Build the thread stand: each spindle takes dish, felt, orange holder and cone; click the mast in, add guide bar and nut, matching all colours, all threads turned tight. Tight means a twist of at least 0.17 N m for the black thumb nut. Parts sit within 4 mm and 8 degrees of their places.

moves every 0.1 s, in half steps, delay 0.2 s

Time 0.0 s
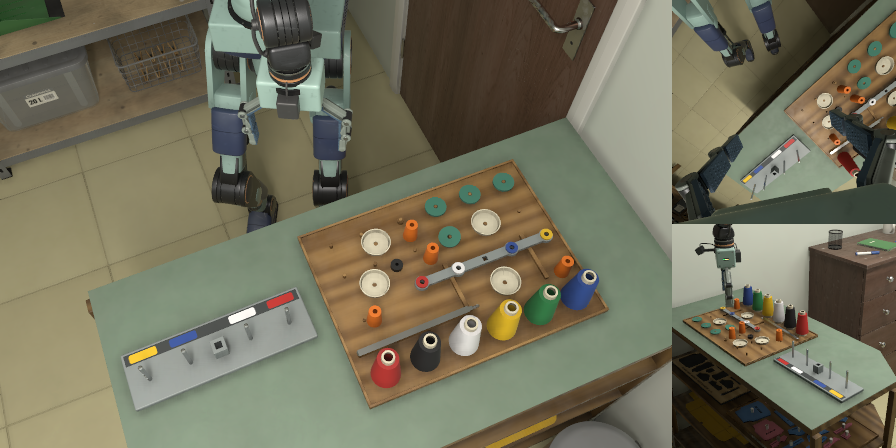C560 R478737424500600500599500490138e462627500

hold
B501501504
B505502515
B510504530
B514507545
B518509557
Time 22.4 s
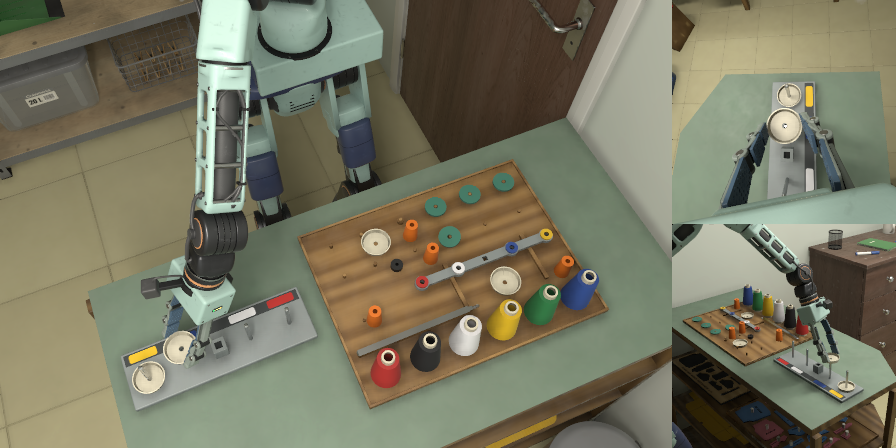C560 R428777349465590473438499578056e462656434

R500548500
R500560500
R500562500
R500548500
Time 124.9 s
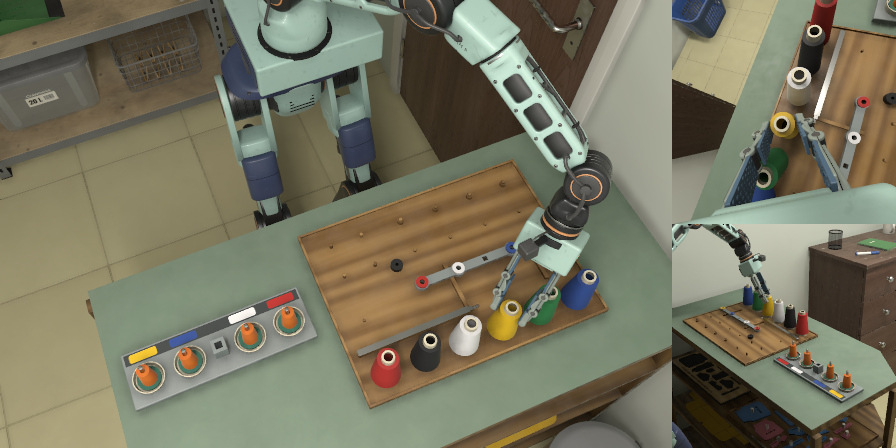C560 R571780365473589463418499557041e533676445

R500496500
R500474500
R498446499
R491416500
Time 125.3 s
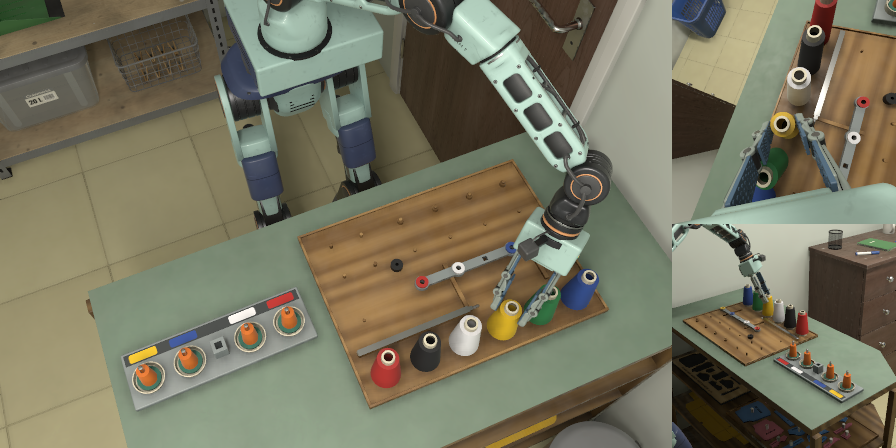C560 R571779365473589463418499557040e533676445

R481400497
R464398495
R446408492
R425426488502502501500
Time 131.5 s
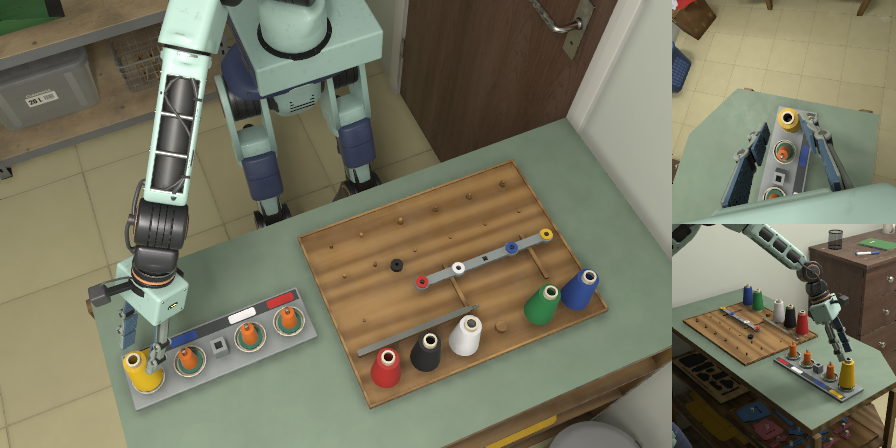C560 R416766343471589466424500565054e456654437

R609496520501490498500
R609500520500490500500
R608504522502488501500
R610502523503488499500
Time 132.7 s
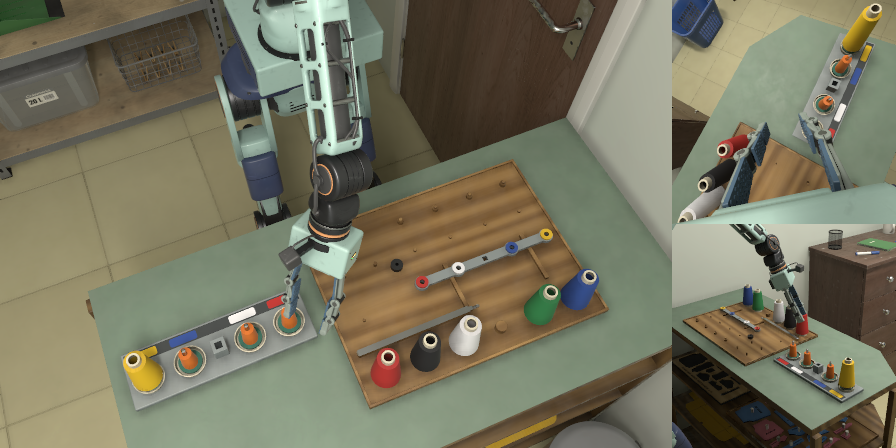C560 R486763357480590462410499544054e487642449

R608502522501488498500e545504512
R609502520500490500500
R609502520500490500500
R610502523500488500500
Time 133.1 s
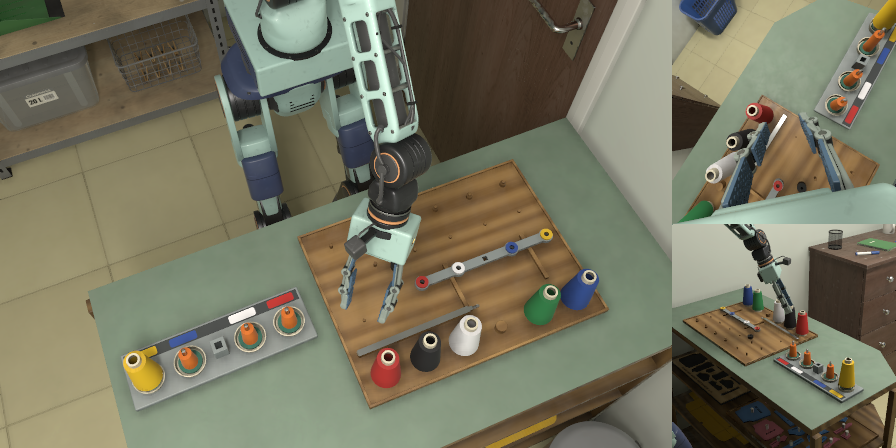C560 R509763361484590461407499537054e497643452

R608500522498488499500
R609502520498488499500
R611502521500488500500
R608502522500490500500
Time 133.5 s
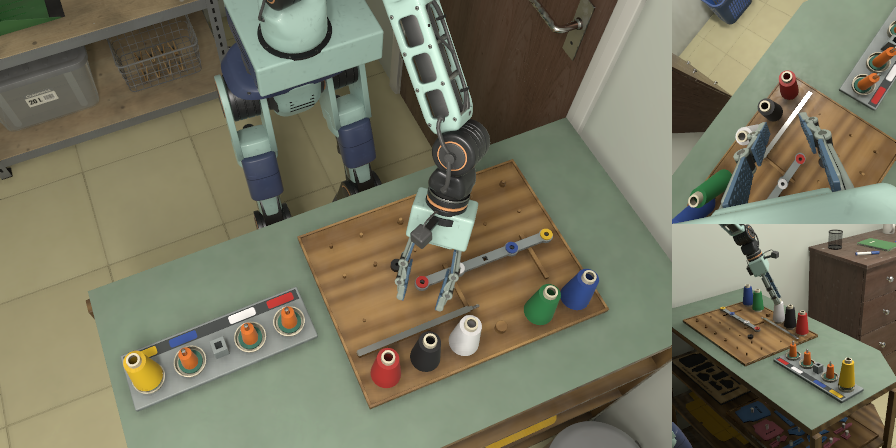C560 R533764366487590459404499529054e507645454

R608500522498490499500
R608502522498490499500
R607502519500488500500
R609502520498488499500
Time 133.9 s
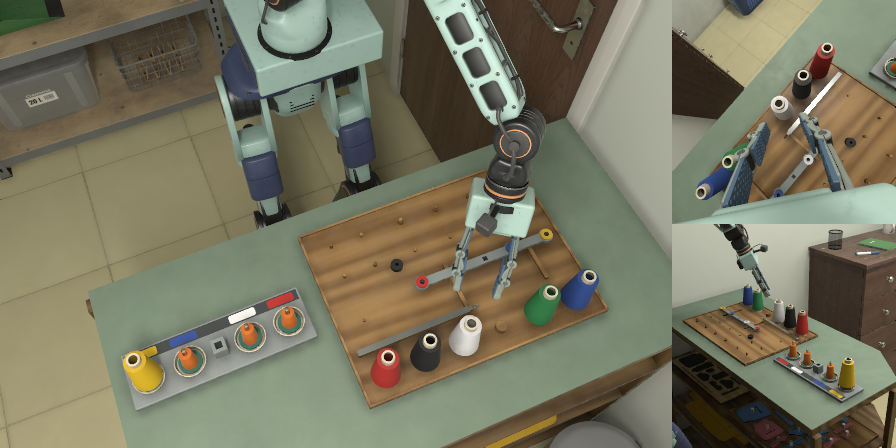C560 R557764371490590457402499522054e516650454

R609502520498488499500
R610502523498488499500
R611502521498488499500
R600504520498490499500
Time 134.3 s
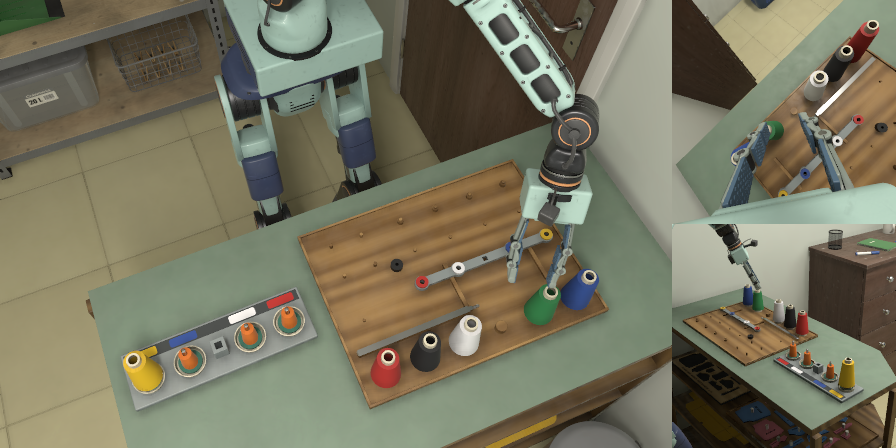C560 R580764375493590456401499514054e526658454

R587506518498492499500
R562512512498494499500
R529518504
R507516499
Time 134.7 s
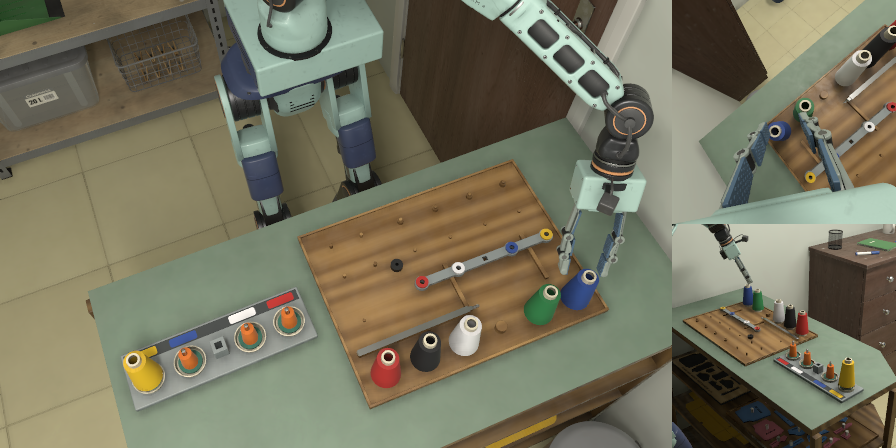C560 R600765379496589455400499507054e536669455

hold
R500502500
hold
hold
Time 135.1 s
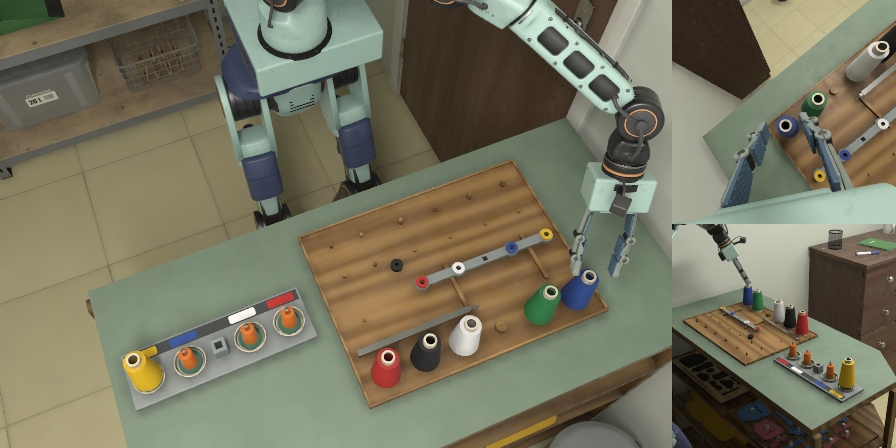C560 R606768380497589455400499505054e539673455

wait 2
R498516499
R498532499
R500544500
R502544501
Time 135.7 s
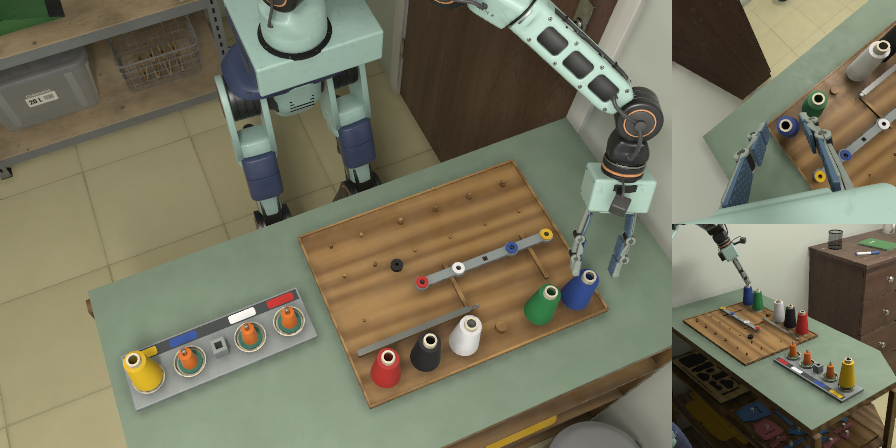C560 R606768380497589455400499505054e539673455

R500536500
R500524500
hold
hold
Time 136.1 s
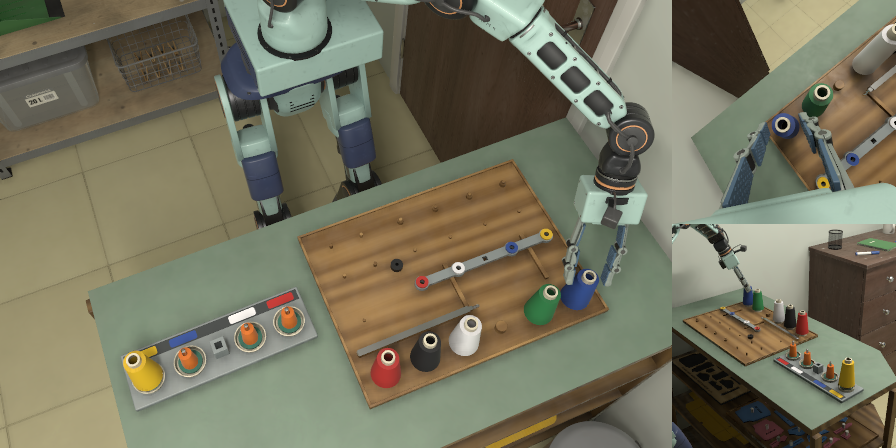C560 R606778380497589455400499505054e541677454

hold
R500500500
R500502500500498500479
hold
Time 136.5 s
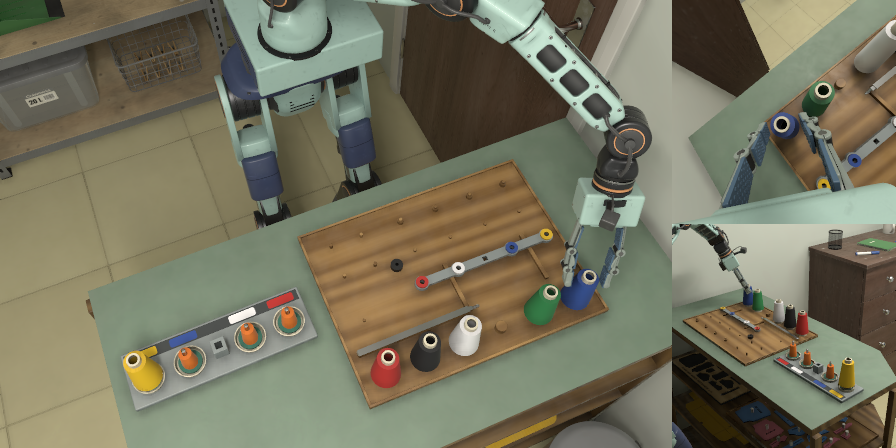C560 R606779380497589455400499505054e541678454

hold
hold
hold
hold
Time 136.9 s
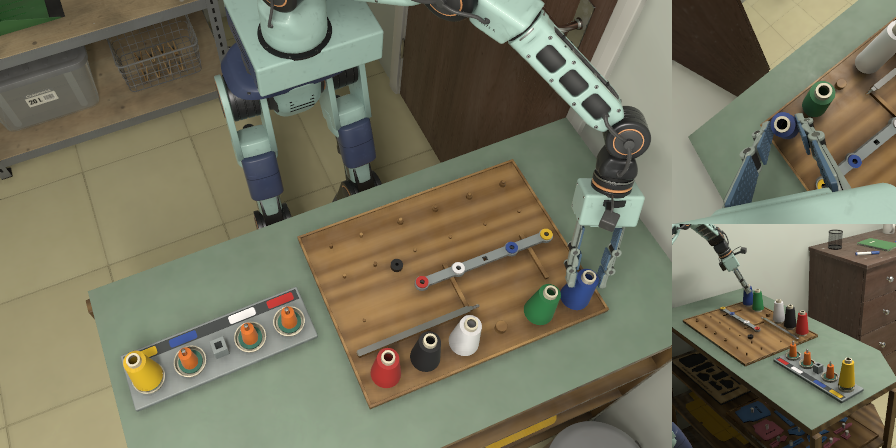C560 R606780380497589454400499504041e541678454

R500496500
R500474500
R500446500
R494418499500502500500
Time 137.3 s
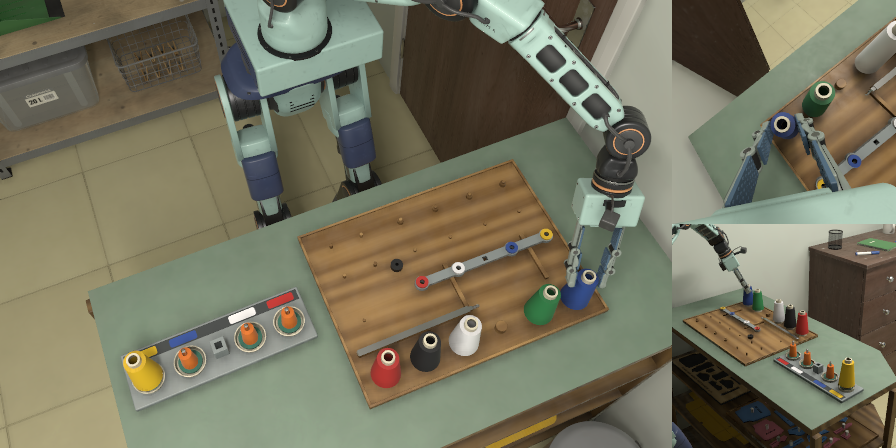C560 R606780380497589455400499504040e541678454

R484402496
R465402493500504500500
R448406491503506499500
R429422488503510499500e453438512
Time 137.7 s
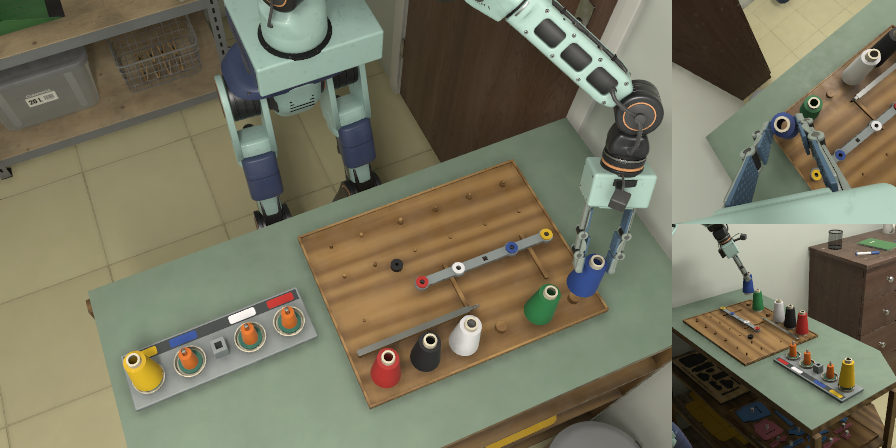C560 R604761380497589454400499505040e537669455

R413440484502512501500
R405462484502512501500
R397476481502514501500
R395490482502514501500
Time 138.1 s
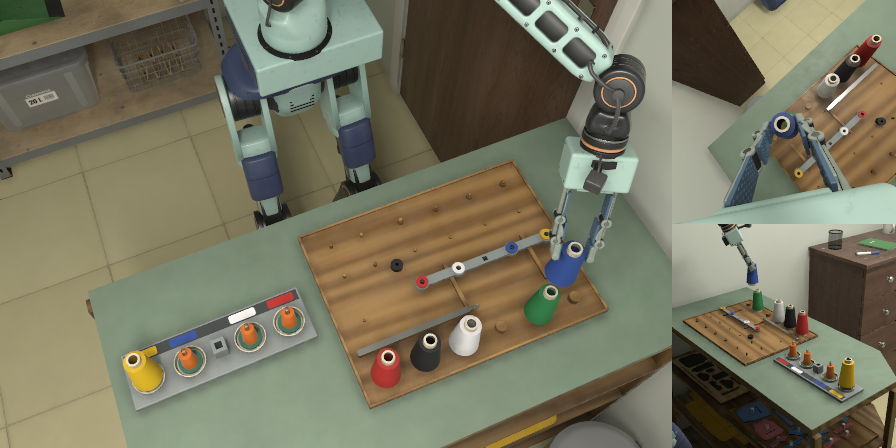C560 R588746377495589456401500512040e526656458

R395500482502514501500
R393506481502514501500
R393508481502514501500
R395508482502512501500
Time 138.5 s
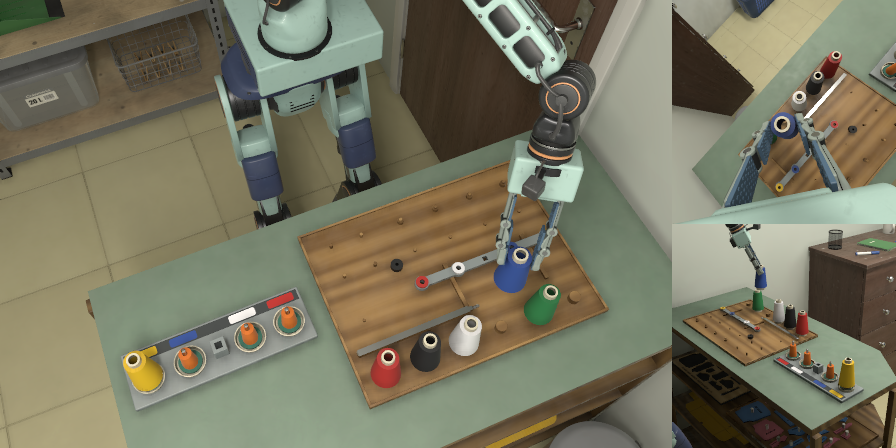C560 R564744373490590457403500522040e515646459

R395506482502514501500
R393506481502514501500
R393508481500514500500
R395508482500512500500
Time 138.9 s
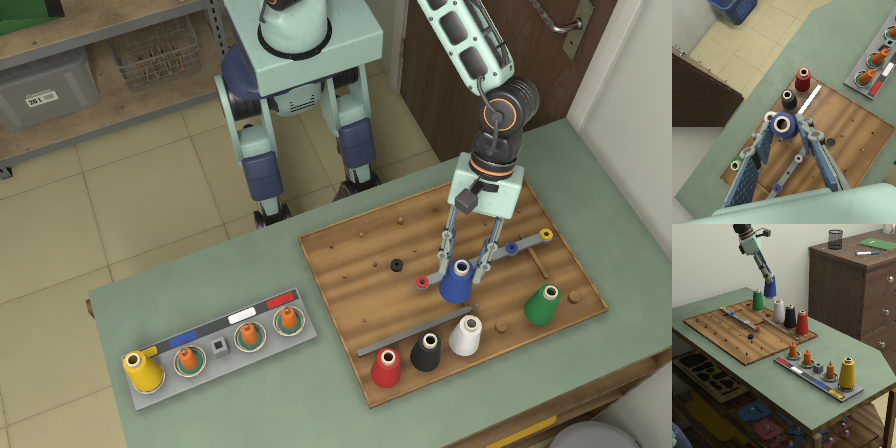C560 R541746369486591460405500532040e506641459

R393508481502514501500
R393508481502514501500
R396508482499512502500
R396508482499514502500
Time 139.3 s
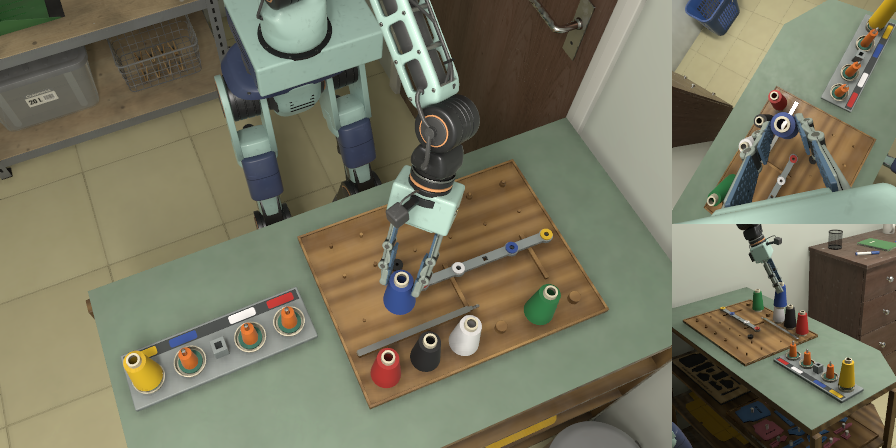C560 R518748365483591462409500541040e497639459

R395506482499514502500
R393508481499514502500e478500491
R393506481499514502500e477502488
R396508482499512502500e474504484
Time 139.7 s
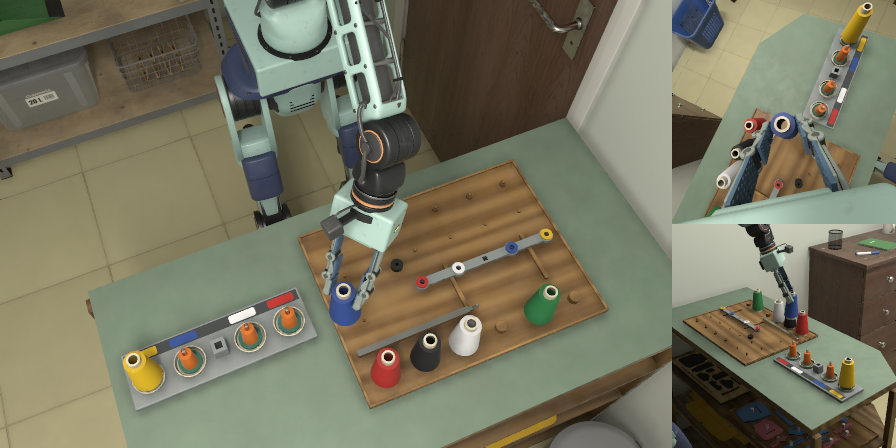C560 R495750361478591464413499550040e491638457

R395508482499512502500e472506484
R395508482499514502500
R395506482497514501500
R395508482497514501500
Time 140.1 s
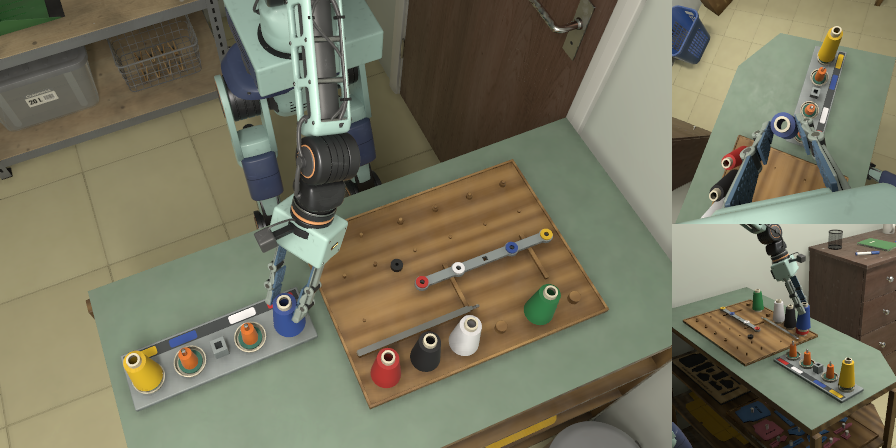C560 R472752357474590466419499558040e485638454

R395508482499512502500
R395508482499512502500
R396508482497512501500
R407508484497512501500
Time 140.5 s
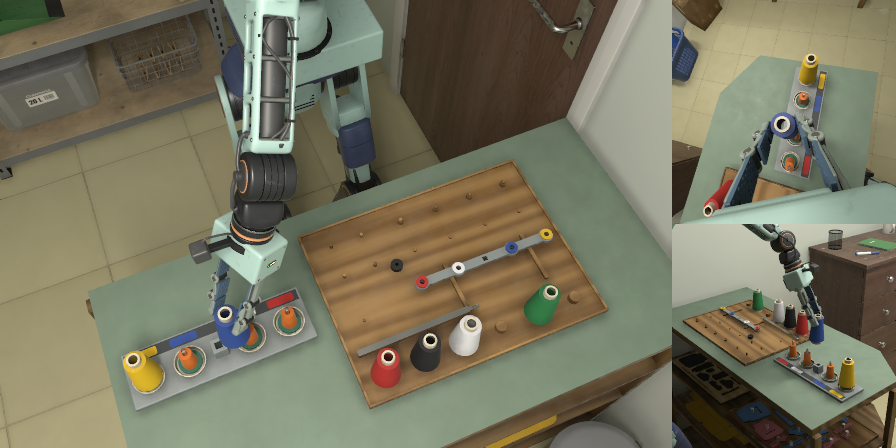C560 R449754353470590468425499566040e477641449

R421510486498510504500
R452514493499506502500
R477512497
R494508499499502502500
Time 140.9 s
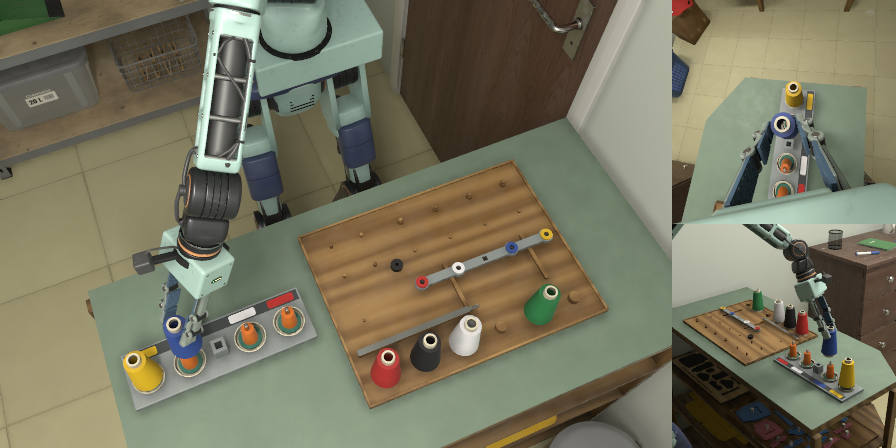C560 R430756349467589470430499572040e470645444

hold
hold
hold
hold
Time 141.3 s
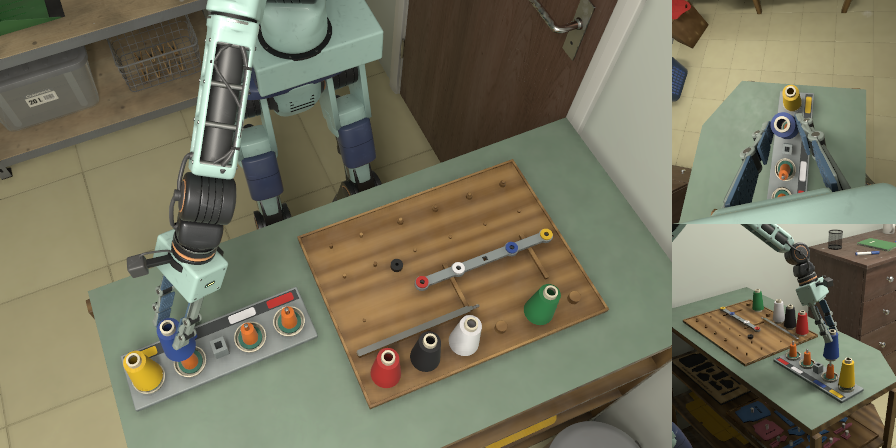C560 R428758349466589470431499573040e469647442

R501506498
R500514500
R500520500
R500522500
R500530500
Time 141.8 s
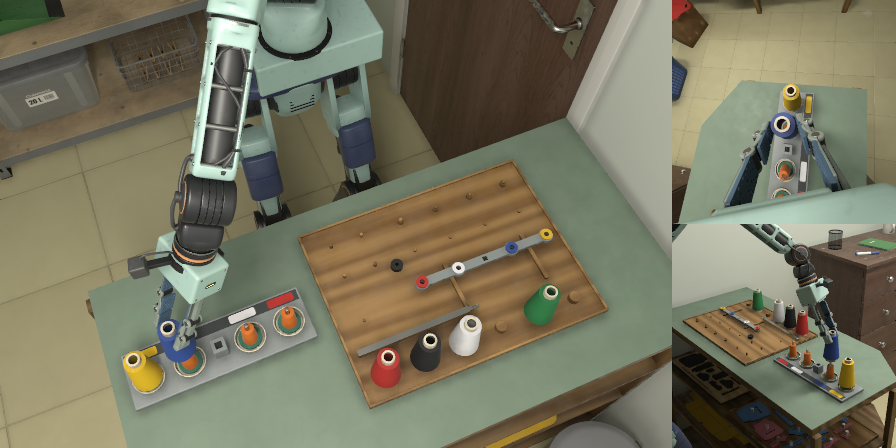C560 R428759349466589470431499573040e469647441

R500540500
R500552500
R499556502
R499544502
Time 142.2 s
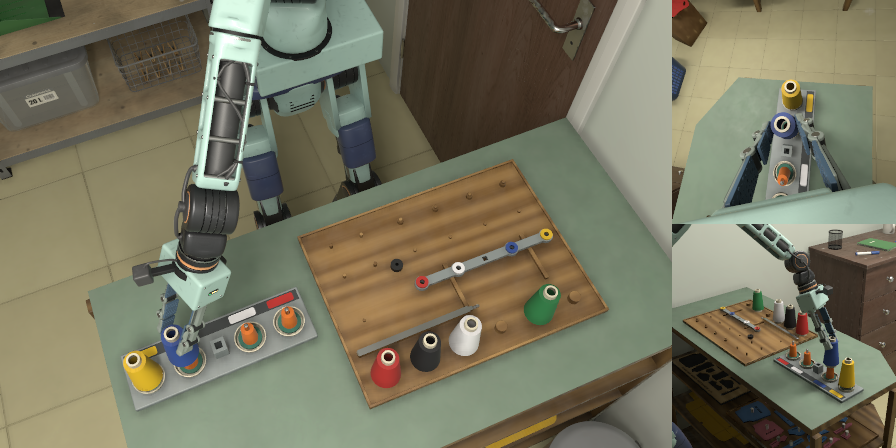C560 R429766349466589470431499573040e469650438

R502528501
R502512501
R500502500
R500500500
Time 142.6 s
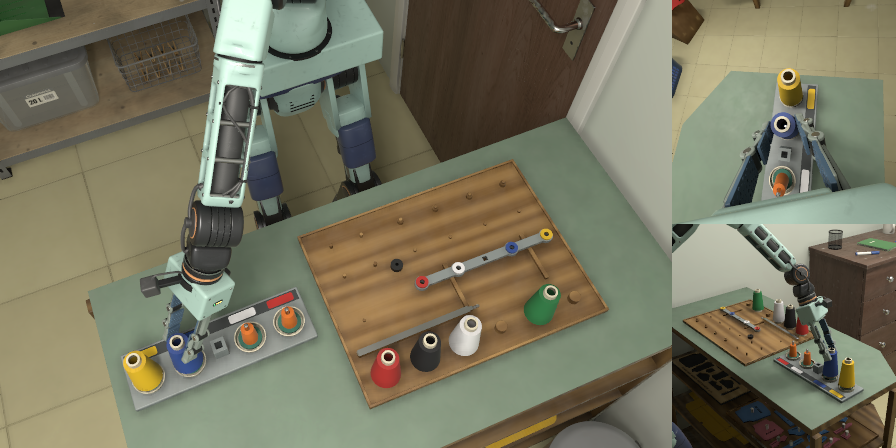C560 R429776349466589470431499573040e470655434

hold
R500500500500500500513
hold
hold
hold
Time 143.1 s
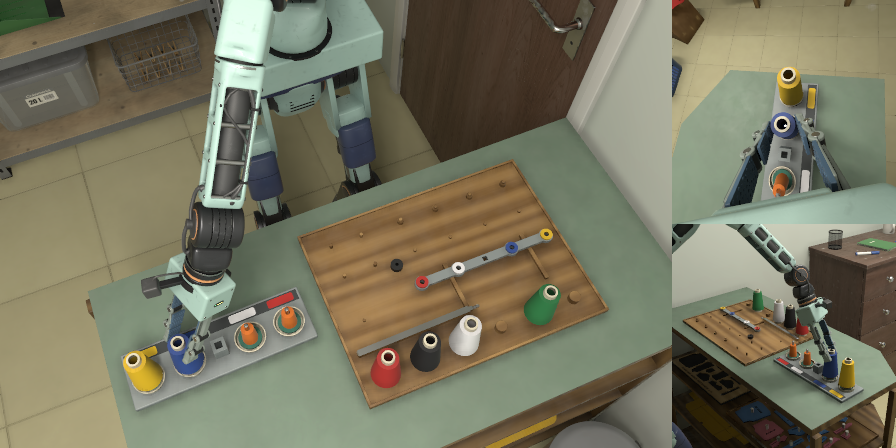C560 R429776349466589469431499573043e470655434

R500496500
R502474501
R511452501e507476522
R537442503e522470527
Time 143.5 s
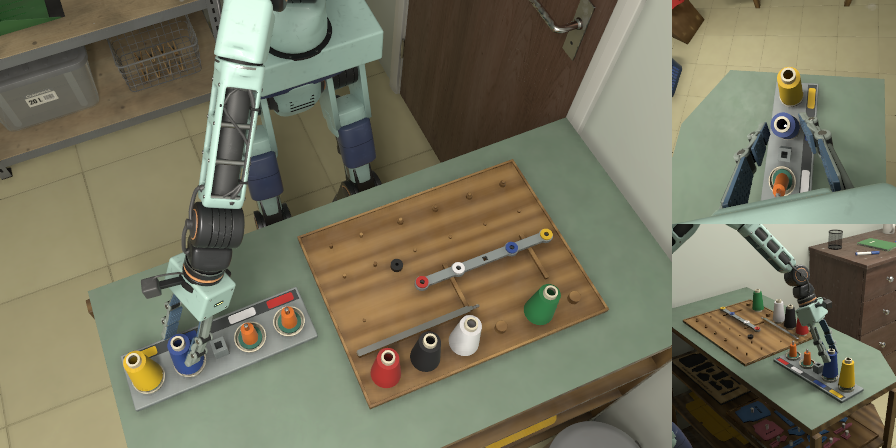C560 R429776349466589469431499573054e470655434

R567446505e534470529
R589462506e548478525
R602482508e554488517
R611496508e559494512
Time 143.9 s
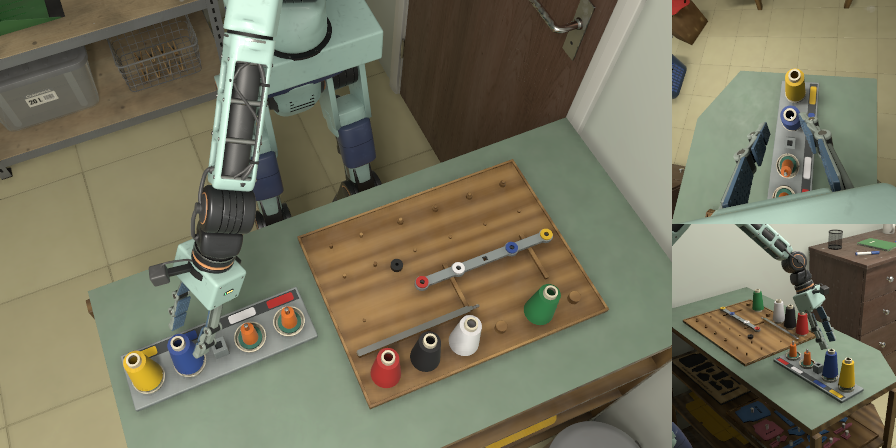C560 R436765350466589469431499573054e474649440

R611500508e558500510
R609502507e554504508
R609504507e552506509
R609504507e550508508
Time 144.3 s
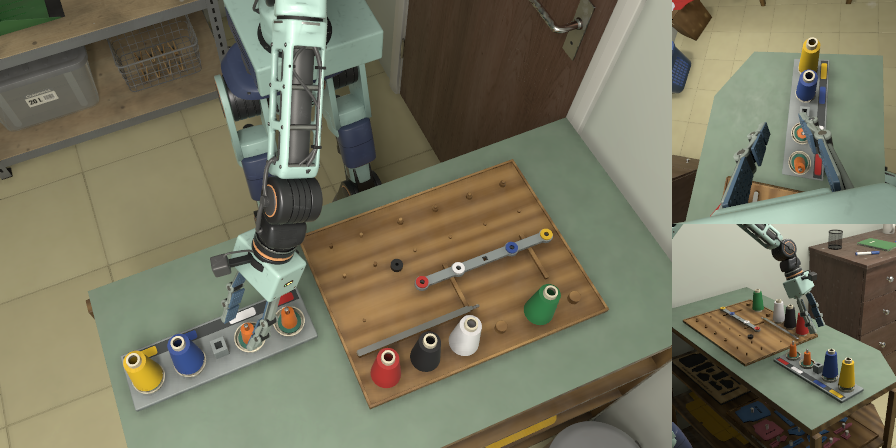C560 R456762351466589469431499573054e487647443

R611504508e550510508
R606502508e548512507
R608502509e546514506
R609504507e546516506
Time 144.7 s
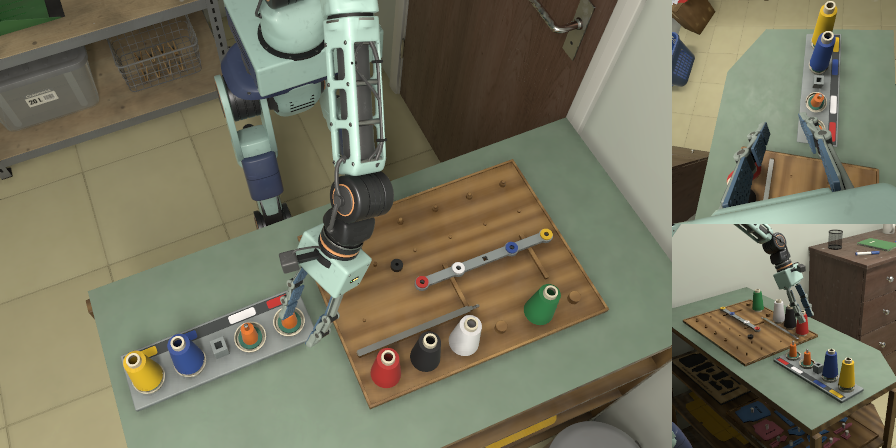C560 R480763353466589469431499573054e498649445

R609504507e547520504
R611502508e547524504
R611502508e546526503
R611504508e545530501
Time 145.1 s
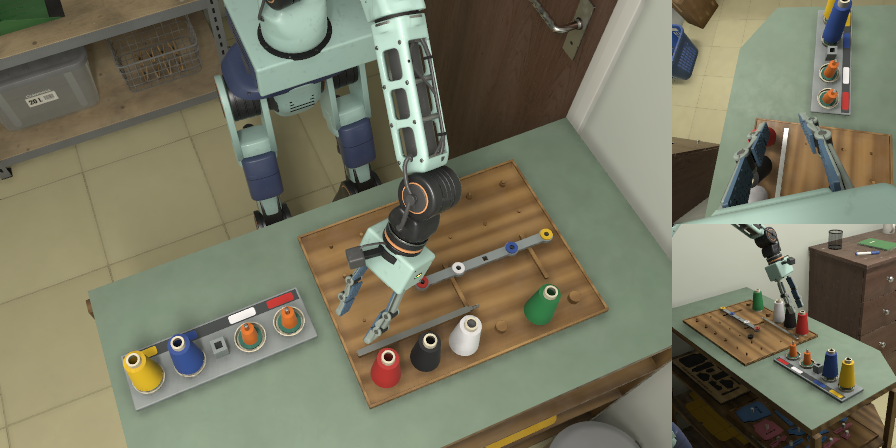C560 R504763354466589469431499573054e509652446

R609504507e545534501
R609502507e546540502
R609504507499498497500
R594508506
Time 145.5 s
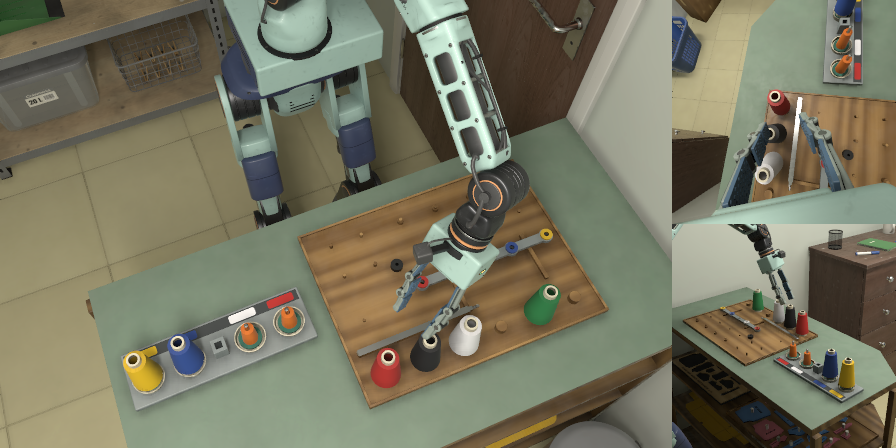C560 R530764356466589469432499573054e519659446

R574510505
R544514502500500500500
R517518502
R503514499
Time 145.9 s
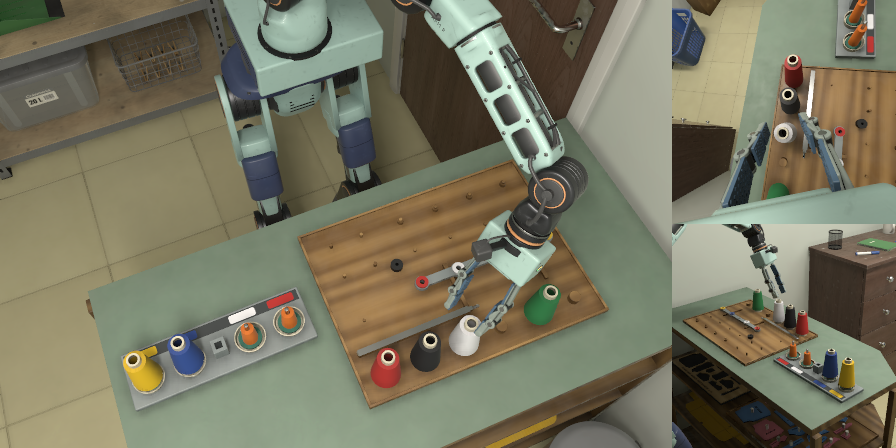C560 R551765357466589469431499572054e528668445

hold
R500500500
hold
hold
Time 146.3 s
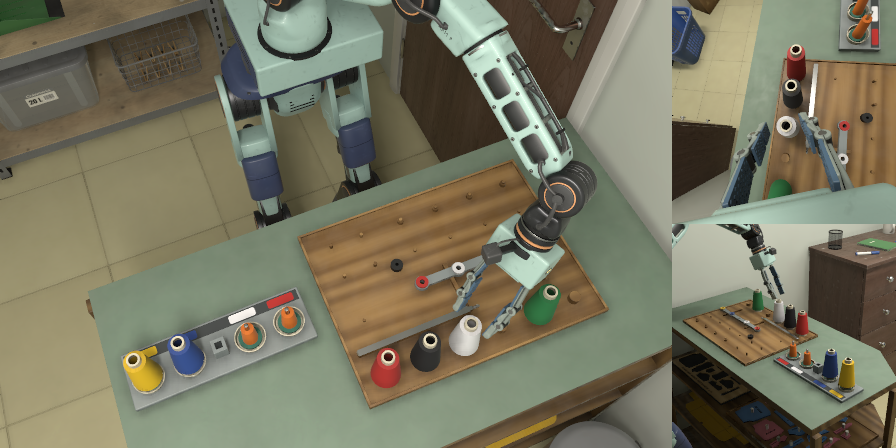C560 R553768358466589469431499572053e529671445

R500516500
R498532499
R498544499
R500544500
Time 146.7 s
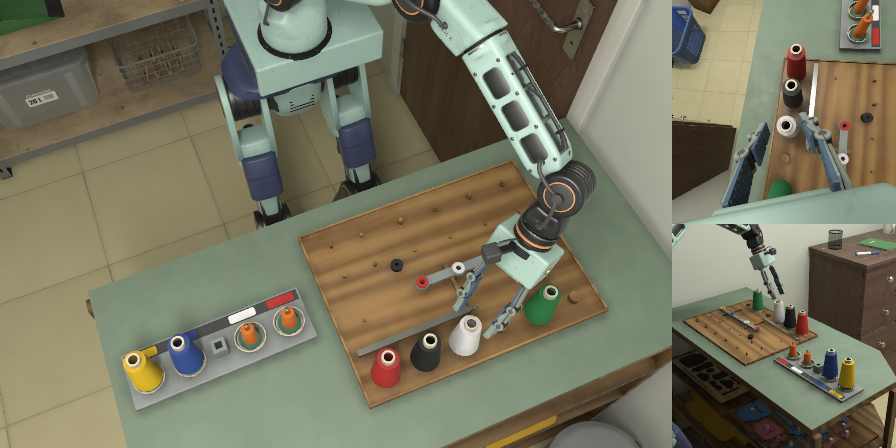C560 R553769358467589469431499572054e529671445

R500536500
R500524500
R500512500
hold
